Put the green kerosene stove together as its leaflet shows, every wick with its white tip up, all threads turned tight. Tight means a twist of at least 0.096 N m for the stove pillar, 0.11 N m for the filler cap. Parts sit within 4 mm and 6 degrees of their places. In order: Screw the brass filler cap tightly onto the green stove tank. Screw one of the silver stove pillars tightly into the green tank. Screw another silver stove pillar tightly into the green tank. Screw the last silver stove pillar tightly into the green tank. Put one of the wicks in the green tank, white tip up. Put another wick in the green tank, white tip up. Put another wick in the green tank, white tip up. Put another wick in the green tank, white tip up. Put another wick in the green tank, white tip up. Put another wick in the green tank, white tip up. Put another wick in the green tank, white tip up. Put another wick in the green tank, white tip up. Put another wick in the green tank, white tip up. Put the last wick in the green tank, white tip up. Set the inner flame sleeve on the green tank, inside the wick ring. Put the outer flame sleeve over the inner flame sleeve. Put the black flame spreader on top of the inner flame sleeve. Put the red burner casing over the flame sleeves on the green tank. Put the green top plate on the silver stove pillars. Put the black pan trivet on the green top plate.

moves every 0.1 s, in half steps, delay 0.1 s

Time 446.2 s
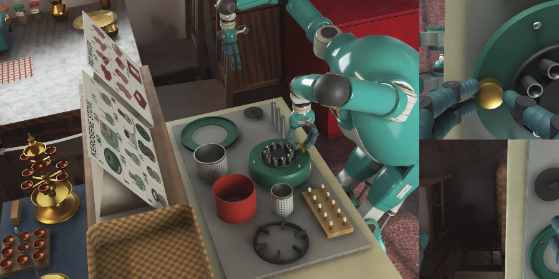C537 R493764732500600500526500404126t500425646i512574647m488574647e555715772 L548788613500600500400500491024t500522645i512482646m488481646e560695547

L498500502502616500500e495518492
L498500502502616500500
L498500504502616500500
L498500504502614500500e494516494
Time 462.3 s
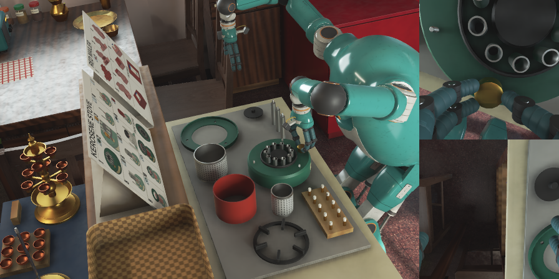C537 R493763732500600500526500404126t500425646i512574647m488574647e555715772 L549788613500600500451500587023t500522645i512482647m488482647e558699546

L498500506500522500500
L498500504500516500500
L498500504502512500500
L500500500500498500500
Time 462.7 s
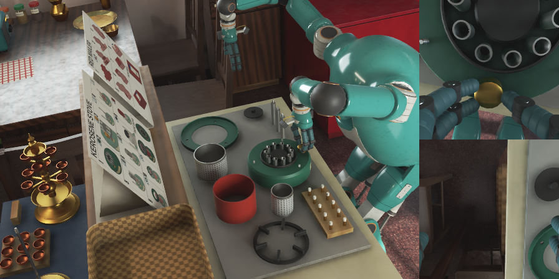C537 R493764732500600500526500404126t500425646i512574647m488574647e555715772 L549788614500600499462501592023t500522645i512481647m488482647e558700546

hold
hold
hold
hold
R507502486500492500500t500504500i500496500m500496500 L500500502t500491497i500510497m500509497
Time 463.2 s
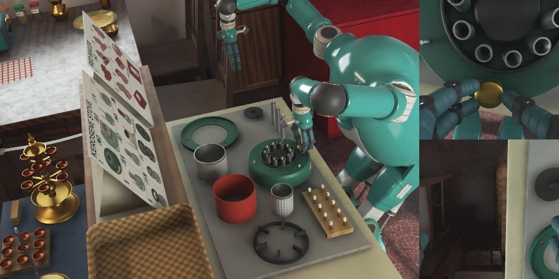C537 R493764732500600500526500404126t500425646i512574647m488574647e555715772 L549788613500600499460501592023t500522645i512482647m488483647e558699546

R516504471500484500500t500512500i500488500m500488500 L500498502t500497499i500504499m500503499
R528508450500474500500 Lt500501500i500499500m500499500
R537510433500466500500t500510499i500490499m500490499 L500498502t500502500i500498500m500498500
R542512423500460500500t500507500i500489500m500489500 L500496502t500503500i500497500m500497500
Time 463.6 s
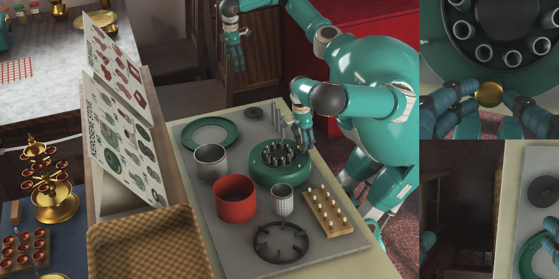C537 R498765724500600500541500409109t500436646i512562647m488562647e554715772 L549788614500600499460501592025t500523645i512480648m488481647e558699546

R544512417500456500500t500506500i500489500m500489500 L498494500t500504500i500497500m500496500
R544512417500456500500t500506500i500488500m500488500 L498480494i500493499m500494500
R544512417498458500500t500506500i500489500m500489500 L501464486t500501500i500495499
R544512417498458500500t500507500i500488500m500488500 L503448458i500497499
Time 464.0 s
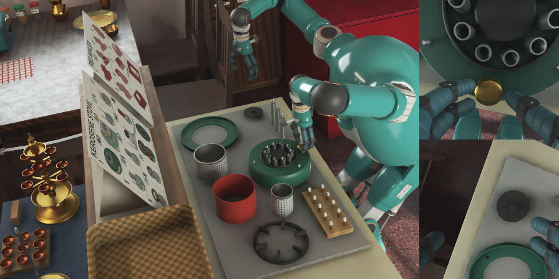C537 R508767706500600500568501427087t500445646i512549647m488549647e546716768 L548785613500600499460501592034t500527645i512475647m488476647e561697544

R546512417500456500500t500508500i500488500m500488500 L502440426
R546510417500456498500t500509500i500488500m500488500e441500457 L501452402e595500417
R544512417500458498500t500509500i500488500m500488500e440498449 L502470392e598514419
R544512417500458500500t500509500i500488500m500488500 L503478388500500500500e604528424
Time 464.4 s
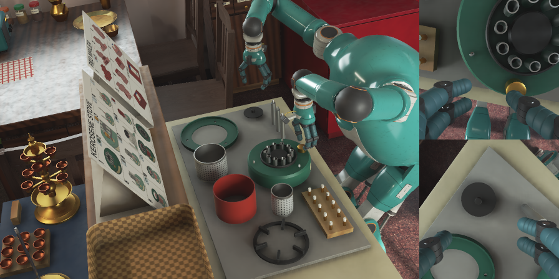C537 R518770687500600500588500453063t500454646i512535647m488535647e533716758 L549774596500600500460500592036t500527645i512473646m488474647e580698527

R544512419500458500500t500509500i500488500m500488500 L505480388i500501500e601536435
R544512419498458500500t500512500i500494500m500494500 L503480388e598536447
R544512417498458500500t500512500i500495500m500495500 L501480386e593534461
R544512419500458500500t500512500 L503480388500500500500e586534470
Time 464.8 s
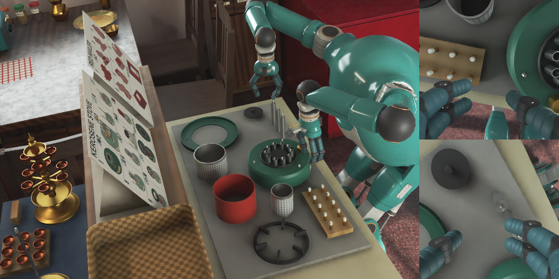C537 R528773669499600500599500484040t500466646i512523647m488523647e518717741 L549769570500600500460500592036t500527645i512474646m488474647e603706515

R542510427500462498500t500503499i500497499m500497499 L503480388
R530508444500470498500t500509497i500492498m500492498 L503482388
R519506463500480500500t500502500i500499500m500499500 L502482396
R509502483498490500500t500508498i500495499m500495499 L500484418
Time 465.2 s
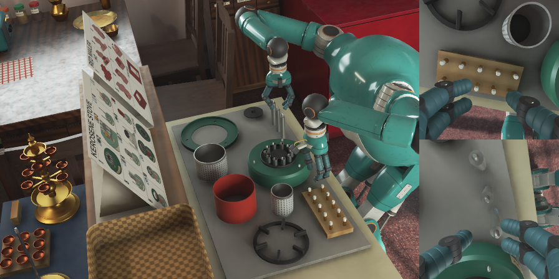C537 R536775654500600501599500511023t500477644i512517646m488517646e510718724 L550764543500600501460499592035t500527645i512474646m488474647e618713511

Rt500500501i500503501m500503501 L500490442
Rt500501501 L500494472
L499498492
R500500500
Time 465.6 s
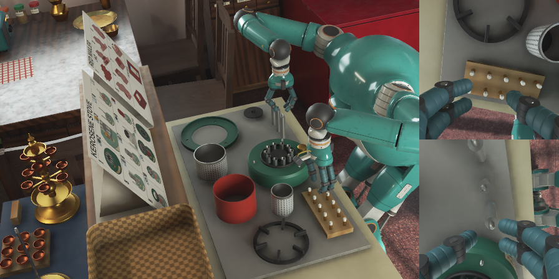C537 R536775654500600500599500513024t500478645i512519646m488519646e510718724 L550763535500600500460500592035t500527645i512474646m488474647e621714511

hold
R500502500
R500512498
R500524498
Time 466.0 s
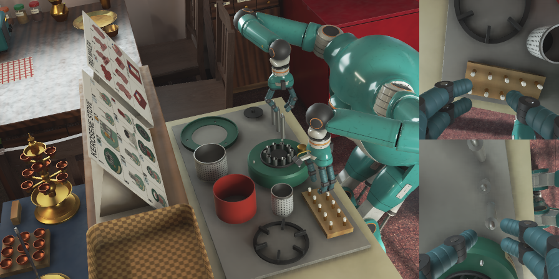C537 R537776653500600500599500512024t500479646i512520647m488520647e510719723 L550763535500600500460500592035t500527645i512474646m488474647e621714511

R500534500
R500540500
R500538500
R500532500
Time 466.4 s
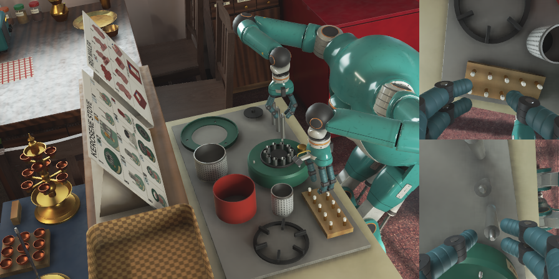C537 R537784653500600500599500512024t500479646i512520647m488520647e509724723 L550763535500600500460500592035t500527645i512474646m488474647e621714511

R500520500
hold
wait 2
Rt500505500i500495500m500495500
hold
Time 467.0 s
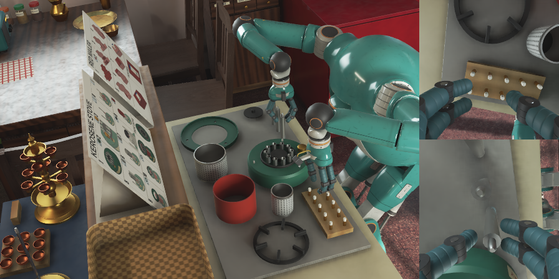C537 R537787653500600500599500513024t500479646i512520647m488520647e509726723 L550763535500600500460500592035t500527645i512474646m488474647e621714511

Rt500505500i500495500m500495500
Rt500505500i500495500m500495500
Rt500505500i500495500m500495500
Rt500505500i500494500m500495500
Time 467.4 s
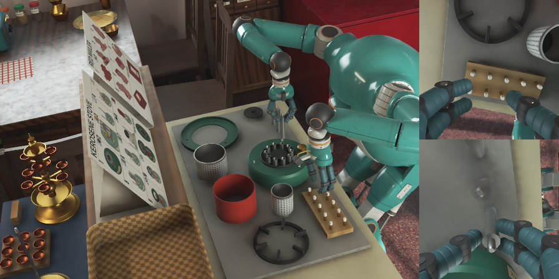C537 R537786653500600500599500513012t500485646i512514647m488514647e509726723 L550763535500600500460500592035t500527645i512474646m488474647e621714511

Rt500500499i500500499m500497500
Rt500504498i500496498m500497499
Rt500508496i500494497m500496497
Rt500509497i500493498m500495498
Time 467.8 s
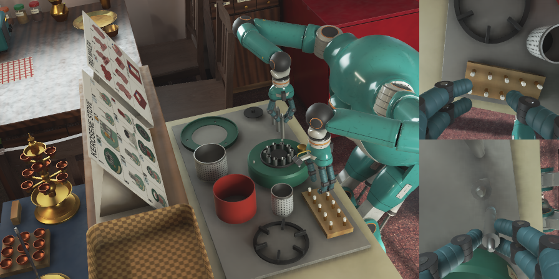C537 R537786653500600500599500512010t500486646i512513647m488512647e509726723 L550763535500600500460500592035t500527645i512474646m488474647e621714511

R500486500500494500500t500507497i500495498m500496498
R500464500500484500500t500506498
R501438488500468500500i500494498e505464488
R504414468500450500500e503452462
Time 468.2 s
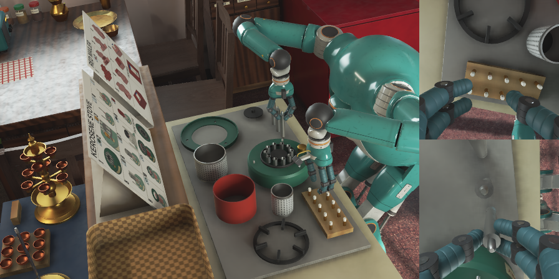C537 R536781653500600500598500521009t500487645i512513647m488512646e509721722 L550763535500600500460500592035t500527645i512474646m488474647e621714511

R509414438502438500500t500507497i500493498m500495498e493460429
R513438409502436500500t500508497m500494498e490474393
R514464389500438500500t500509497e493488377
R515480381500442500500i500492497e502498372
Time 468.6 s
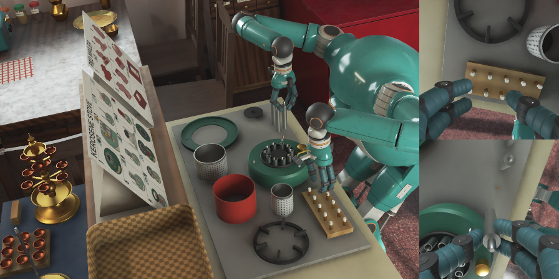C537 R538765637500600500578500562008t500487645i512513647m488511646e508715701 L550763535500600500460500592035t500527645i512474646m488474647e621714511

R515486379500444500500e511500377
R515488379500444500500
R515490379498442502500
R515498381498440502500
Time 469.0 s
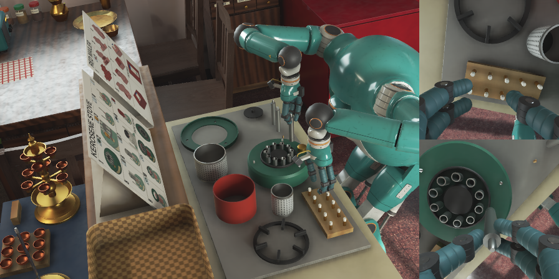C537 R542762610500600501544499590008t500487646i512513647m488512647e512716674 L550763535500600500460500592035t500527645i512474646m488474647e620714511

R511514403498444500500e534512416
R507532436498454500500
R502530468498470502500
R499516490
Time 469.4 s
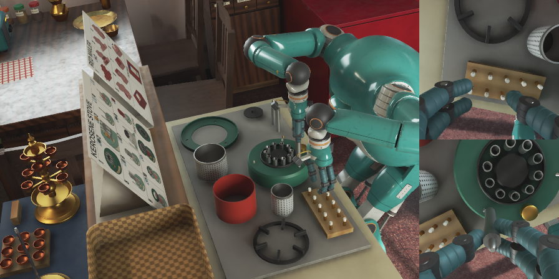C537 R544766592500600501507499600008t500487646i512513647m488512647e518719660 L550763535500600500460500592035t500527645i512474646m488474647e620714511

hold
hold
hold
R502502500
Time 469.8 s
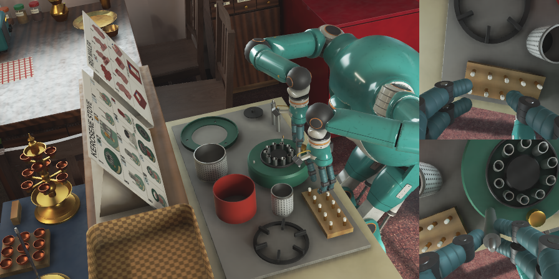C537 R544767591499600500505500600008t500487646i512513647m488512647e518720660 L550763535500600500460500592035t500527645i512474646m488474647e621714511

R504506498
R504508498
R504510498
R502512498
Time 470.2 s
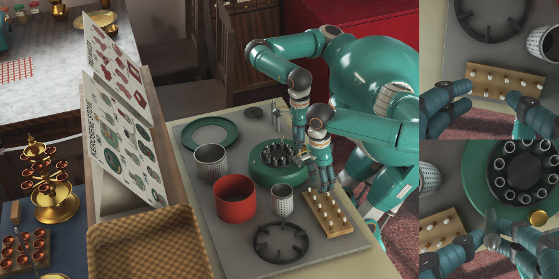C537 R545769591499600500505500600008t500487646i512513647m488512647e518721660 L550763535500600500460500592035t500527645i512474646m488474647e621714511

R502512498
R502510500
R500510500
R500500500
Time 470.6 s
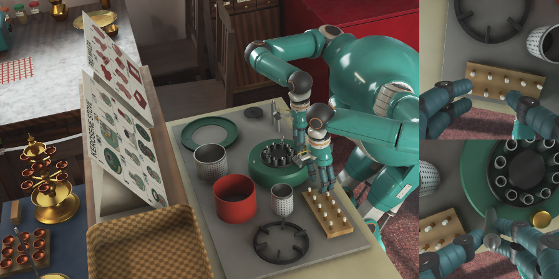C537 R545771591499600500505500600008t500487645i512513647m488511646e518722660 L550763535500600500460500592035t500527645i512474646m488474647e620714511

hold
hold
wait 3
R500500498500546500500
R500500498500594500500t500509496
